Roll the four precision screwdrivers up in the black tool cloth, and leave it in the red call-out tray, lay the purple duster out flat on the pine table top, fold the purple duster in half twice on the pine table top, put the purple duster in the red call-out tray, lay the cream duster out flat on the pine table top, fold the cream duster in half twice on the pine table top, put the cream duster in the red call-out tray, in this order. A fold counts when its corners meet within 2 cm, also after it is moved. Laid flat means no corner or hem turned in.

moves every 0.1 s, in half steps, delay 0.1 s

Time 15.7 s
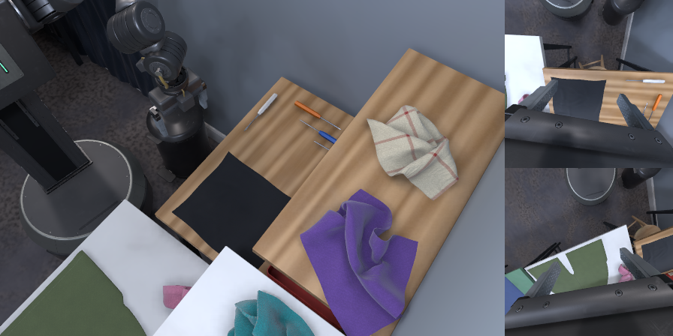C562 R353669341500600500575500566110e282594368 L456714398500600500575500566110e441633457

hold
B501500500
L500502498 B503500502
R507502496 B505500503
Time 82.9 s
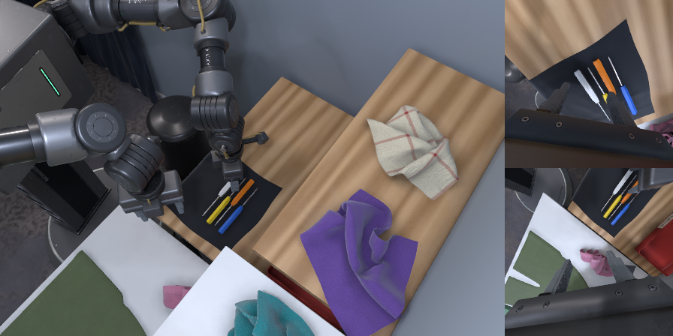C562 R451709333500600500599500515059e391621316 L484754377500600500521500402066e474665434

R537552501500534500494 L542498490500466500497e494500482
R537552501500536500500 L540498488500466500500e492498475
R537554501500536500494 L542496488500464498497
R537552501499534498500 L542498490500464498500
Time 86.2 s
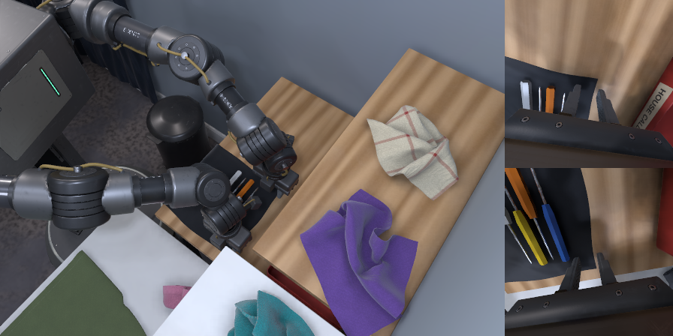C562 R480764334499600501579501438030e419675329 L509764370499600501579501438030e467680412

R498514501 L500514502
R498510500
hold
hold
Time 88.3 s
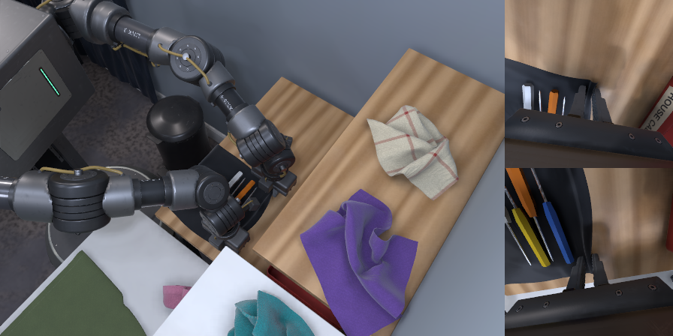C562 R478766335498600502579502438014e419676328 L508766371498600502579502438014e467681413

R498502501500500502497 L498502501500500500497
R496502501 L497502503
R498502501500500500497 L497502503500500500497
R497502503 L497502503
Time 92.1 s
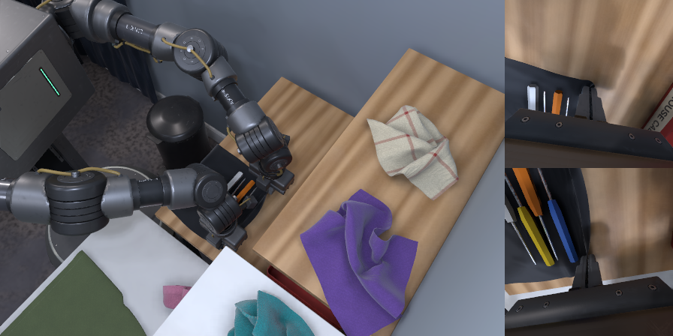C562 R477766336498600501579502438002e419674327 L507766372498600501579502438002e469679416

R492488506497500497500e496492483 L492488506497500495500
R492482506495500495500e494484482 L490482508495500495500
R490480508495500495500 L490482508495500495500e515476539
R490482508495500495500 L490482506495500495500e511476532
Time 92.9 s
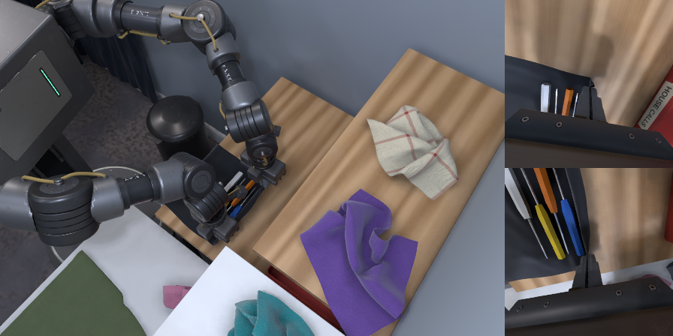C562 R473760339506600495579493439002e416667320 L503760375506600496579493439002e475672431

R484486513496500493500 L484486513494500492500
R484488513495500495500 L485488511493500494500
R484488513494500492500 L484488513495500495500
R484488513494500492500 L484488513495500495500
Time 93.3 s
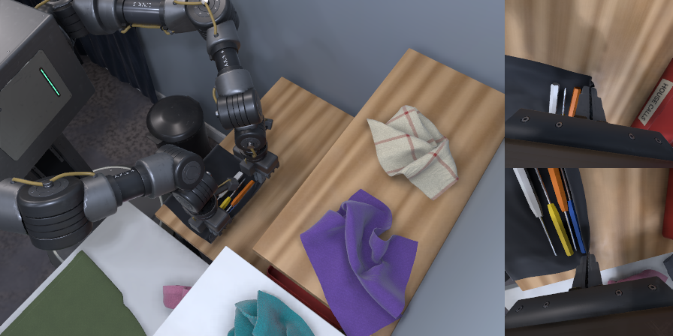C562 R470758342511599492578487439002e415664318 L500758378511599492578486439002e476670439

R484486513496500493500 L484488513496500493500
R485488511495500495500 L484488513494500492500
R485490511493500494500 L485488511494500492500
R484490513494500492500 L485490511494500492500
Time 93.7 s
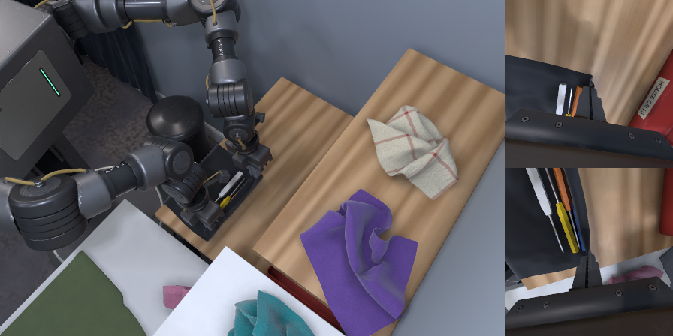C562 R467755344515598489577481439002e414661317 L497755380515598488577481440002e477669444

R484490513494500492500 L485490511494500492500
R485490511494500492500 L485490511494500492500
R485490511494500492500 L485490511493500494500
R484490513494500492500 L484490513493500494500
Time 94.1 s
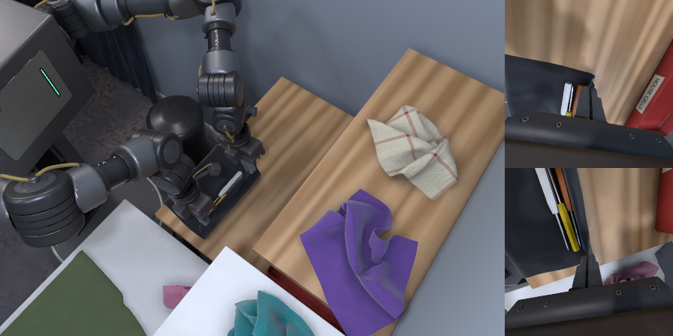C562 R464753346521596484576474441002e413658318 L494753383521596483576473441002e478668452

R484490513494500492500 L484490513494500492500
R485490511494500492500 L484490513496500493500
R487490509494500492500 L487492511496500493500
R492494506 L492494506
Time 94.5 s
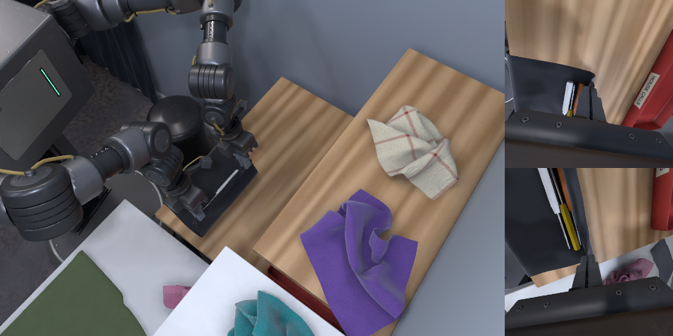C562 R461751349526594480574467442002e413655320 L491751385526594480574467442002e478667456

hold
hold
hold
R498500500
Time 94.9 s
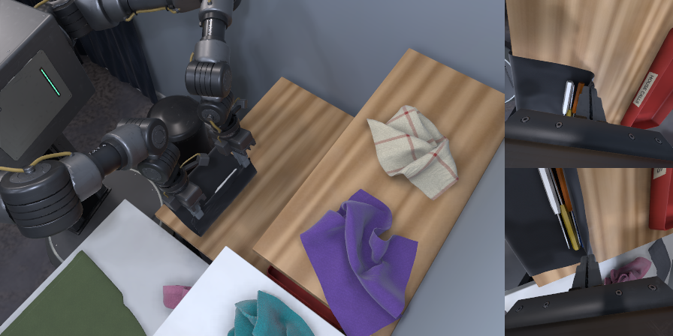C562 R461751349527594479574466442002e413655320 L490751385527594479574466442002e478667457

hold
hold
hold
hold
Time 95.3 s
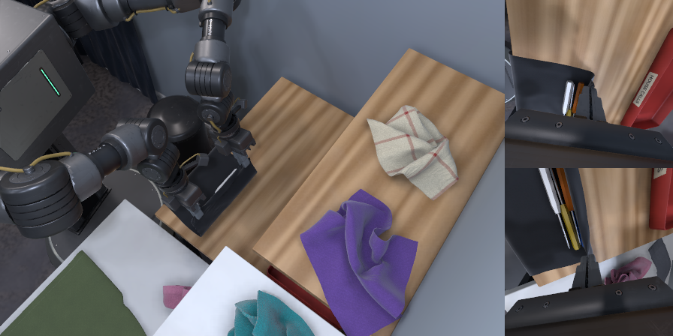C562 R461751349527594479574466442002e413655320 L490751385527594479574466442002e478667457

hold
hold
hold
hold
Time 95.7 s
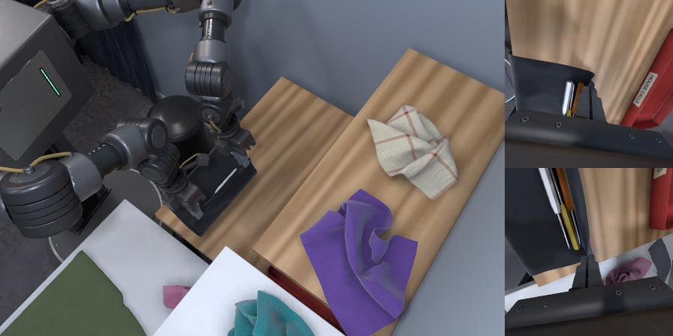C562 R461751349527594479574466442002e413655320 L490751385527594479574466442002e478667457

hold
hold
hold
hold
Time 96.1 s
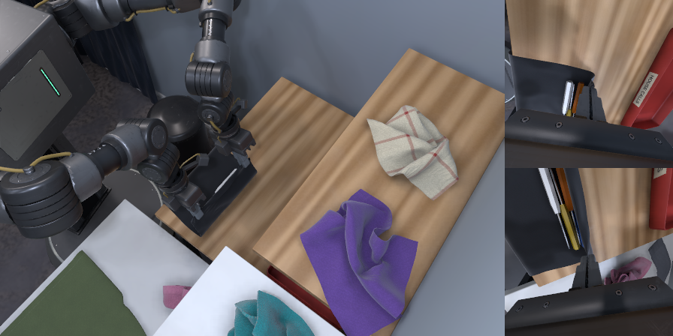C562 R461751349527594479574466442002e413655320 L490751385527594479574466442002e478667457

hold
hold
hold
hold
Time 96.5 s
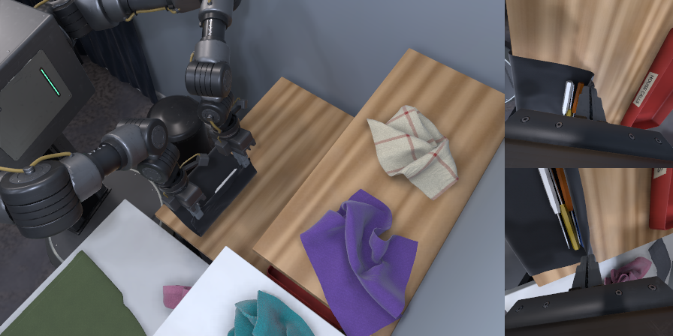C562 R461751349527594479574466442002e413655320 L490751385527594479574466442002e478667457

hold
hold
hold
hold
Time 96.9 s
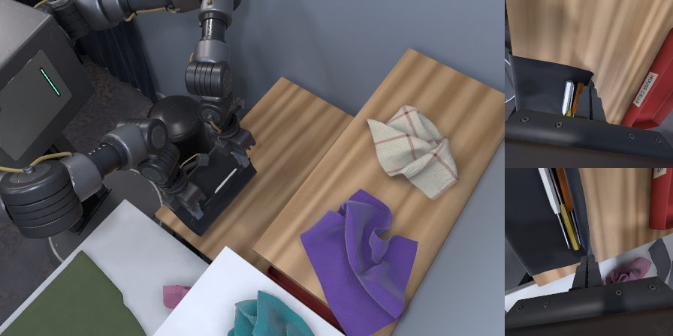C562 R461751349527594479574466442002e413655320 L490751385527594479574466442002e478667457

hold
hold
hold
hold
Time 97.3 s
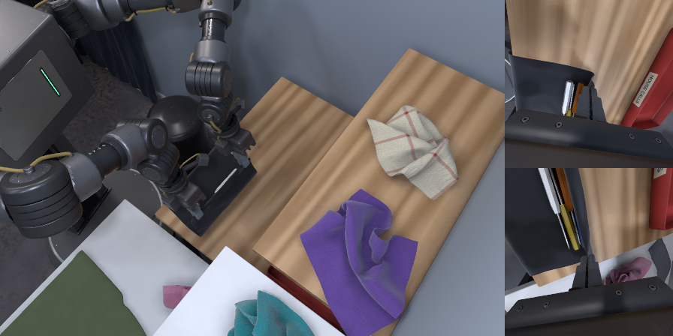C562 R461751349527594479574466442002e413655320 L490751385527594479574466442002e478667457

hold
hold
hold
hold
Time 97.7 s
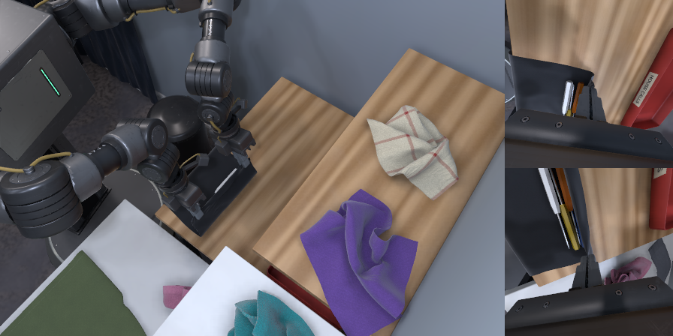C562 R461751349527594479574466442002e413655320 L490751385527594479574466442002e478667457

hold
hold
hold
hold
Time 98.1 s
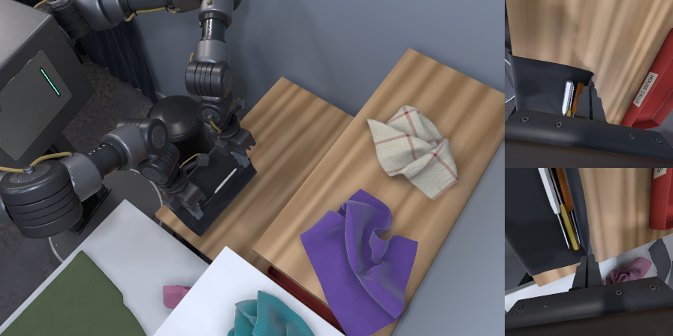C562 R461751349527594479574466442002e413655320 L490751385527594479574466442002e478667457

hold
R493504504499500498500 L492504506497500495500
R487510511497500495500 L487510511496500493500
R484512515495500495500 L482514514496500493500
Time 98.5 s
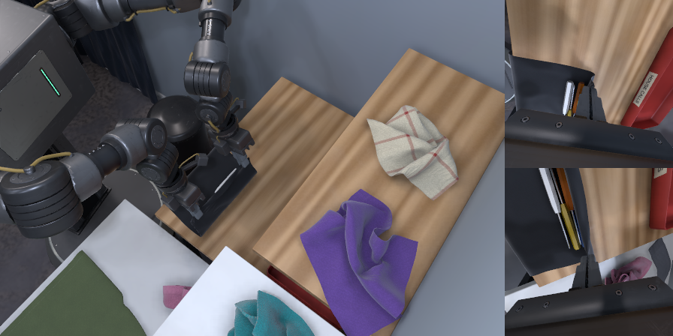C562 R459752350528593478573464442002e413656321 L489752386529593478573463443002e478668458

R484512515493500494500 L482512514495500495500
R483512512494500492500 L482512514493502494500
R483512510496500493500 L484512513493502494500
R485512511495500495500 L485514511495500495500
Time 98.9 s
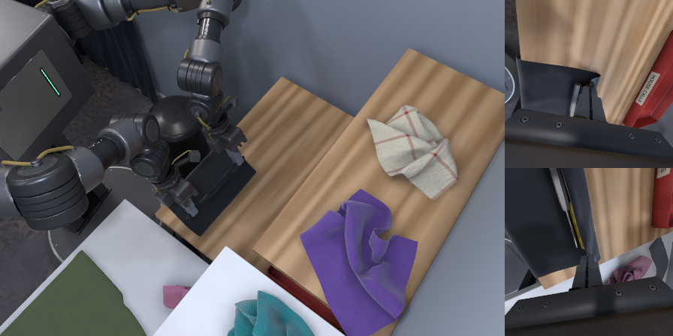C562 R456754352532591475572459444002e414656324 L486754389532591474571459444002e479669461

R487514511495500495500 L485514509495500495500
R487516509495500495500 L487514509497500495500
R487516509495500495500 L487514509497500495500
R487516509495500495500 L487516509495500495500
